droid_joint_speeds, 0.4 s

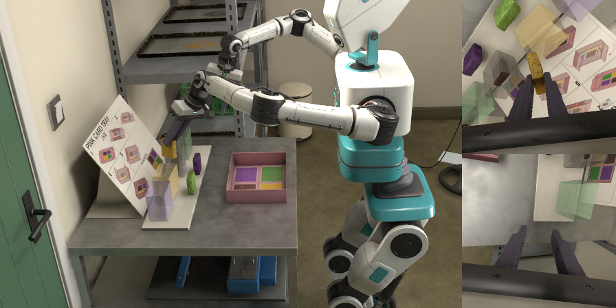R joints 121 45 -118 90 -79 71 -46, 573 -270 171, 29 2 -96, 95 -6 29, 46. L joints 104 8 -101 63 80 -66 19, 692 24 185, 56 -6 -83, 54 78 31, 19. Torso joints 322. Base. Camera 279 1680 1003, 11 -88 -46, -99 -9 -7

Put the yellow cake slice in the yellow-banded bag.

[0.00, 0.00, 0.00, 0.00, 0.00, 0.00, 0.00, 0.64, -0.08, 0.25, 0.12, 0.03, 0.26, 0.17, -0.97, 0.85, -0.001, 0.000, 0.000, 0.000]
